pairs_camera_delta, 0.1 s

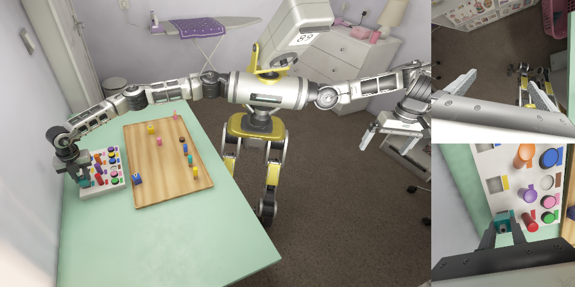R -511 134 888, -3 74 67, 92 -24 30, 29. L 530 15 730, -3 74 67, -99 -12 10, 110. Base. Camera 781, 3 -74 -67

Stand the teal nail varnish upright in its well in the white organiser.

R: position x=-1 y=+1 z=+1 grip=-29 | L: position x=+0 y=+0 z=+0
